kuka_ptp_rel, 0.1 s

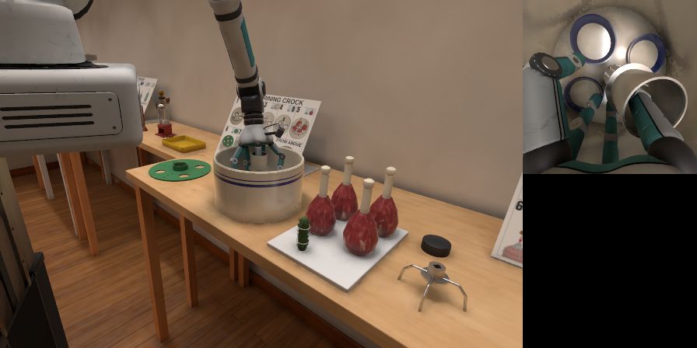R joints -46 62 85 -16 48 -94, 469 344 937, -2 -31 -95, -88 45 -13, 88, tips 0 -65 146, 25 -5 155, 38 52 146, -13 22 156, -26 -2 155. Torso joints 891. Base. Camera 170 -446 1269, 34 87 -36, 93 -36 2

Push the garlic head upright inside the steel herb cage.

PTP_REL {A1 -0.23, A2 -0.28, A3 0.32, A4 -0.89, A5 0.02, A6 1.24}
